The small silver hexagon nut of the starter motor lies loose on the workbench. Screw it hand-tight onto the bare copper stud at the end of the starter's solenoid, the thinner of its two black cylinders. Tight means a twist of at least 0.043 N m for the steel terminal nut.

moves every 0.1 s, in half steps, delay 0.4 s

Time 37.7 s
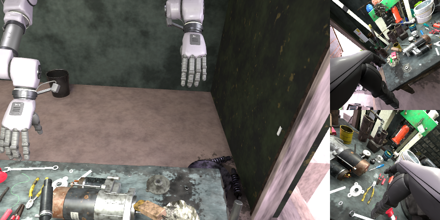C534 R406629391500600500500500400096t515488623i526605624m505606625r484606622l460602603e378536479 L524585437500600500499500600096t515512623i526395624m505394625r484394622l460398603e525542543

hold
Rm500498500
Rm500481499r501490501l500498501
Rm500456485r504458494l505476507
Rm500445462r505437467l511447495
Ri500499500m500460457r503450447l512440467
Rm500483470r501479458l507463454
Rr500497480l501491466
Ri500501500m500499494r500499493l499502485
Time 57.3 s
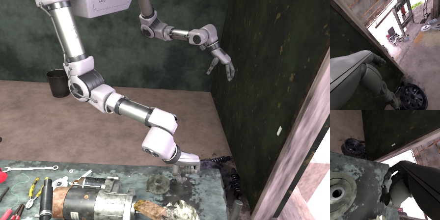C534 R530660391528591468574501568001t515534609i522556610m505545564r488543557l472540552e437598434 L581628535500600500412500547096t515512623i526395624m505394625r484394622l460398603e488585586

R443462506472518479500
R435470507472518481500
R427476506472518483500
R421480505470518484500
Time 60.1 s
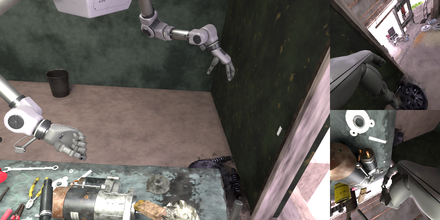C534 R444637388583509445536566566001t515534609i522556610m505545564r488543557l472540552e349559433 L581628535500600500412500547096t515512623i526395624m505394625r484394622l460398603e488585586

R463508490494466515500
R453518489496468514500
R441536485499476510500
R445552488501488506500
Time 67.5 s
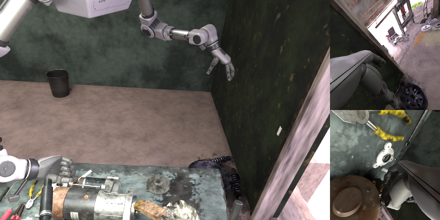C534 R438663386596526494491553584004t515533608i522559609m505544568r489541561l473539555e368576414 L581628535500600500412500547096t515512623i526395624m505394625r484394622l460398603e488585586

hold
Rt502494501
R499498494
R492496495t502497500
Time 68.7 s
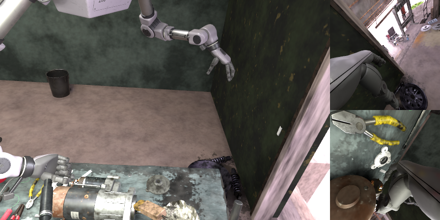C534 R435661386596526494489557582024t517517608i523569609m505544574r489540566l473538559e364572413 L581628535500600500412500547096t515512623i526395624m505394625r484394622l460398603e488585586

R492486501469492509500
R492486501467492506500
R492488501465492506500
R494488501467492506500
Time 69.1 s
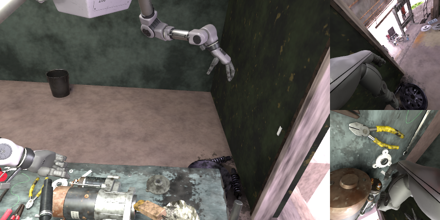C534 R432658386595530493482574565019t516523608i523569609m505544574r489540566l473538559e357563413 L581628535500600500412500547096t515512623i526395624m505394625r484394622l460398603e488585586

R496488500471494507500
R496490500477496505500
R496494502486498502500
hold
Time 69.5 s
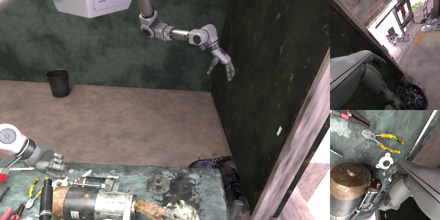C534 R430655386594533491473588540018t516523608i523569609m505544574r489540566l473538559e351554412 L581628535500600500412500547096t515512623i526395624m505394625r484394622l460398603e488585586

R500500500
hold
hold
Rt500500501i500501502
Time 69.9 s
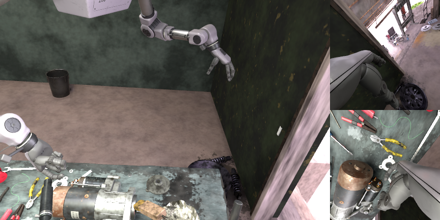C534 R429654386593535489469592526018t516523608i523569609m505544574r489540566l473538559e350552413 L581628535500600500412500547096t515512623i526395624m505394625r484394622l460398603e488585586

Rt499495508i500508510
Rt499482515i502521516
Rt499472514i502528513
Rt500472506i502522505
Ri501513499
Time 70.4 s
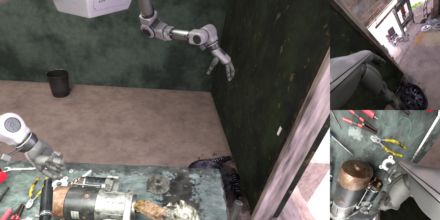C534 R429654386593535488469592526019t516523609i523570611m505544574r489540566l473538559e350552413 L581628535500600500412500547096t515512623i526395624m505394625r484394622l460398603e488585586

Rt501492498
hold
hold
R500504500t500507501i500498500
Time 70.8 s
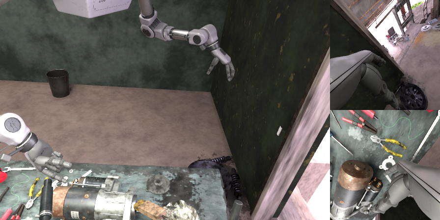C534 R430654386593535488469592526067t515491624i526602625m505544574r489540566l473538559e350552413 L581628535500600500412500547096t515512623i526395624m505394625r484394622l460398603e488585586

R502506500t500511501i500494500
R502508500t499513501i499492500
R502508500t499511500i499492499
R502508500t500511500i499492499
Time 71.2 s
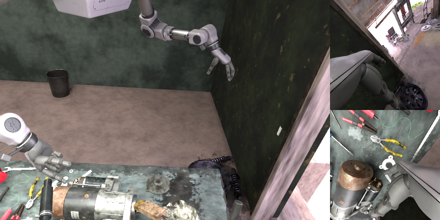C534 R429654386593535488469592526068t515490623i526602626m505544574r489540566l473538559e350552413 L581628535500600500412500547096t515512623i526395624m505394625r484394622l460398603e488585586

R502506500500498502500t500511500i499491500
R502506500t500511500i499490500
R502508498t500511500i499489500
R502508500t500510500i499489500
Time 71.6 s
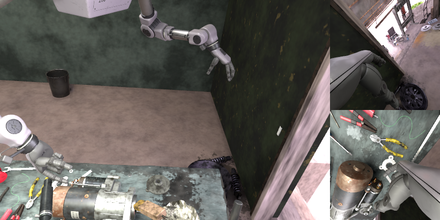C534 R430655386593535488469592526049t515504624i525592626m505544574r489540566l473538559e351554414 L581628535500600500412500547096t515512623i526395624m505394625r484394622l460398603e488585586

R504508500t500508500i499489500
R504506500t500507500i499490500
R504506500t500508500i499490500
R502508500t501501500i500496500
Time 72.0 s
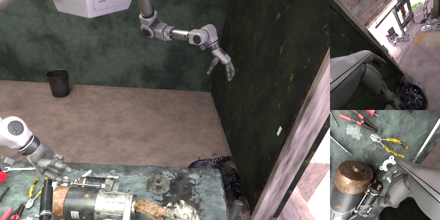C534 R430657386593535489468591526026t515519624i523577626m505544574r489540566l473538559e352556415 L581628535500600500412500547096t515512623i526395624m505394625r484394622l460398603e488585586

R504508498t502514496i499484495m500500498r500501499l500500499
R504506498t500501500i500498500m500500501r500500501l500500501
R504506500t499501501i500500501m500500501r500500501l500500501
R504506500t499496501
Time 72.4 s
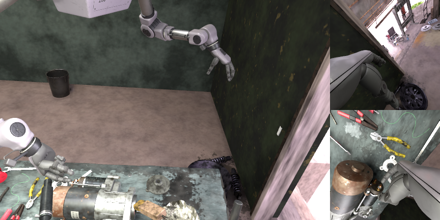C534 R431659386593535489468591526013t515527624i522565626m505544574r489540566l473538559e352558416 L581628535500600500412500547096t515512623i526395624m505394625r484394622l460398603e488585586

R506506501t501515496i499485495m500500498r500500498l500500498
R506506501t500501500i500499500m500499500r500500499l500500499
R504506500i500504501m500500501r500500501l500500501
R504504498m500500501r500500501l500500501
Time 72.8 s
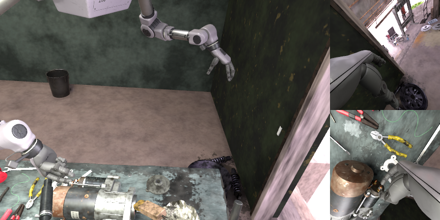C534 R432660386593535489468591526008t515530624i522562625m505544574r489540566l473538560e353559416 L581628535500600500412500547096t515512623i526395624m505394625r484394622l460398603e488585586

R506504499
R506504499
R506504501
R506504501
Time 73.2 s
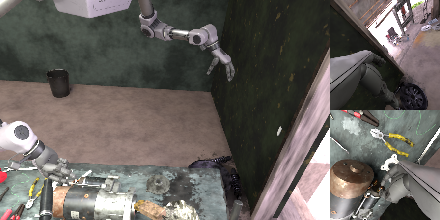C534 R433662386593535489468591526006t515532624i522561625m505543574r489540566l473538560e354561417 L581628535500600500412500547096t515512623i526395624m505394625r484394622l460398603e488585586

R504504500
R502502500
R502502500
hold
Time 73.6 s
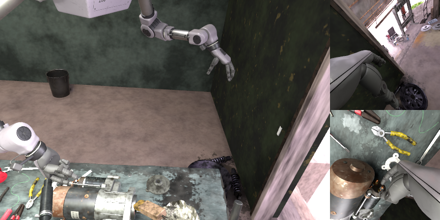C534 R435662386593535489468591526007t515531624i522562625m505543574r489540566l473538560e355563417 L581628535500600500412500547096t515512623i526395624m505394625r484394622l460398603e488585586

hold
hold
R501500492
R501500488500502500500
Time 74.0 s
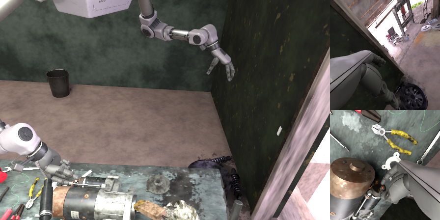C534 R435663386593535489468591526007t515531624i522562625m505543574r489540566l473538560e356564417 L581628535500600500412500547096t515512623i526395624m505394625r484394622l460398603e488585586

R507496491
R512490499
R512488519
R504494537
R491512529
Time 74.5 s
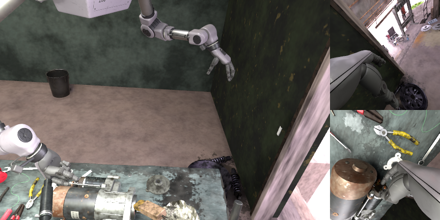C534 R435663385593536488468591526007t515531624i522562625m505543574r489540566l473538560e356564417 L581628535500600500412500547096t515512623i526395624m505394625r484394622l460398603e488585586

R479526506i500497499
R485522476i500499500
R497510459
R510490469
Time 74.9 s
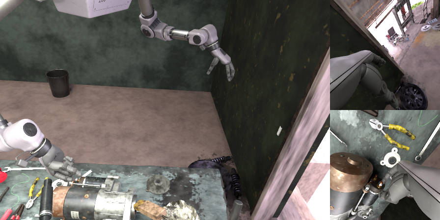C534 R436662390593536488468591526007t515531624i522563626m505543574r489540566l473538560e355563419 L581628535500600500412500547096t515512623i526395624m505394625r484394622l460398603e488585586

R521474492t505505500
R520476522t503503500
R512488538t501497501
R495510530t499498500
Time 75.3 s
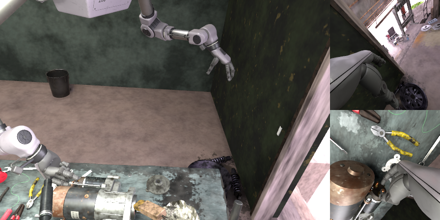C534 R435664384593535488468591526008t513530624i522562626m505543574r489540566l473538560e357565417 L581628535500600500412500547096t515512623i526395624m505394625r484394622l460398603e488585586

R481526506
R485522474
R495508459
R510490469
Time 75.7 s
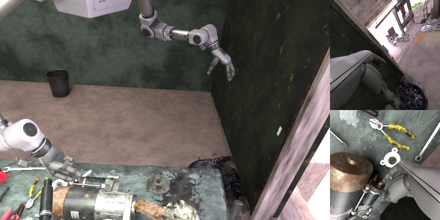C534 R437661389593535488468591526006t516533624i522563626m505543574r489540566l473538560e355563418 L581628535500600500412500547096t515512623i526395624m505394625r484394622l460398603e488585586

R521476492t504505500
R520476522t502502501
R512488538
R499510530t499496501
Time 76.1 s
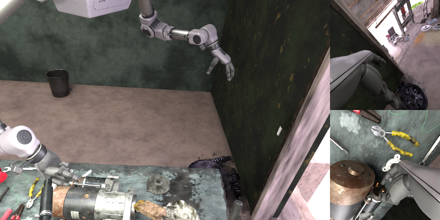C534 R435664384593535488468591526007t514531624i522562626m505543574r489540566l473538560e357565417 L581628535500600500412500547096t515512623i526395624m505394625r484394622l460398603e488585586

R481526506i500497499
R483522476i500499500
R495510459
R510490469t502505499
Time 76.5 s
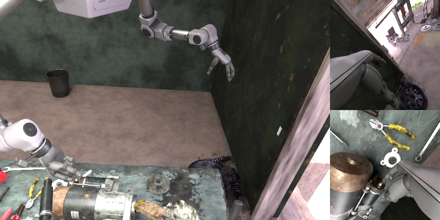C534 R437662390593535488468591526006t516532625i522562626m505543574r489540566l473538560e355563419 L581628535500600500412500547096t515512623i526395624m505394625r484394622l460398603e488585586

R521474492t504507499
R520476522t503504499
R514488538t501500500
R495510530t500499500
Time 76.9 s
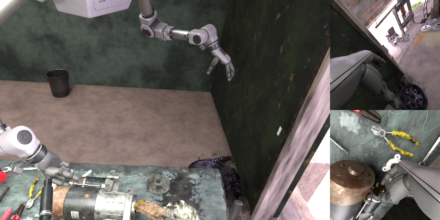C534 R435665385593535488469591526011t513527625i522562626m505543574r489540566l473538560e357565419 L581628535500600500412500547096t515512623i526395624m505394625r484394622l460398603e488585586

R479526506t499498500
R483524476
R495510459
R510490469
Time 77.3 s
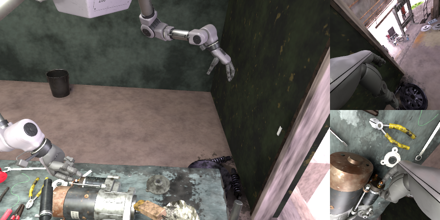C534 R438661389593535488468591526005t516533624i522563626m505543574r489540566l473538560e355563417 L581628535500600500412500547096t515512623i526395624m505394625r484394622l460398603e488585586

R519474492t505507500
R520476522t503504500
R514488538t501501500
R495510530t500499500
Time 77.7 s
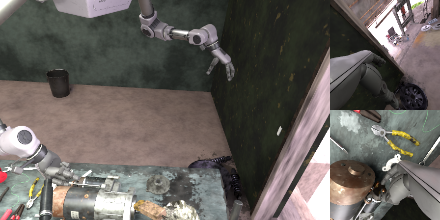C534 R435665385593535488469591526011t512527625i522562626m505543574r489540566l473538560e357565419 L581628535500600500412500547096t515512623i526395624m505394625r484394622l460398603e488585586

R479526506t499498500i500497499
R485522474
R495510459
R510490469t503505499i500501500
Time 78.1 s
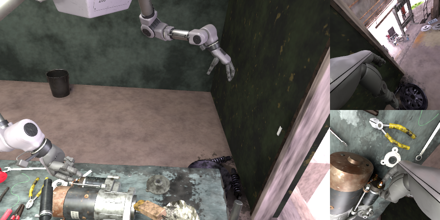C534 R437662390593536488468591526005t516532624i522562626m505543574r489540566l473538560e355564419 L581628535500600500412500547096t515512623i526395624m505394625r484394622l460398603e488585586

R521476492t505507499
R520476520t504504500
R514486538t502500501
R493510529
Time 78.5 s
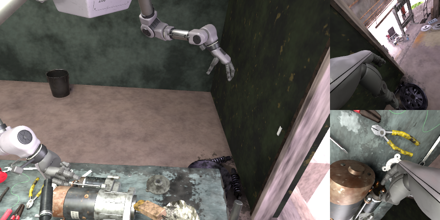C534 R435665385593535488469591526011t512527625i522561625m505543574r489540566l473538560e357565419 L581628535500600500412500547096t515512623i526395624m505394625r484394622l460398603e488585586

R479526504t499499500i500497499
R485522474t499499500i500499500
R495512459
R503496472
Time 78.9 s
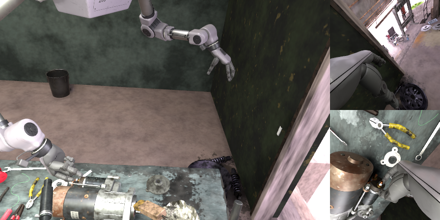C534 R437662390593536488468591526006t517533625i522563626m505543574r489540566l473538560e355564419 L581628535500600500412500547096t515512623i526395624m505394625r484394622l460398603e488585586

R509486493t505507499
R507488509t503505499
R505496513t502503499
R503500510
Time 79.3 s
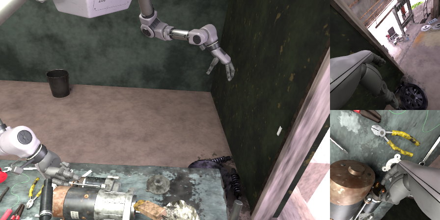C534 R435665385593535488469591526011t512526625i522562626m505543574r489540566l473538560e357565419 L581628535500600500412500547096t515512623i526395624m505394625r484394622l460398603e488585586

R501500506t500501500
hold
Rt498500500
hold
